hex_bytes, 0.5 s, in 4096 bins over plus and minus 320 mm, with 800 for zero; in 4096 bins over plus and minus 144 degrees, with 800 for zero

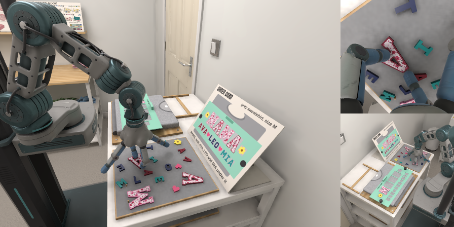R -108 474 492, 0 100 0, 55 0 -83, 42, tips 0 -30 157, 124 0 138, 0 31 157, -124 0 138. Base. Camera 507, 1 49 87, 100 -2 0

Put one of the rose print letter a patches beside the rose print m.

8007FF80E800800800C948008168008008008008007E8800800800800800800800
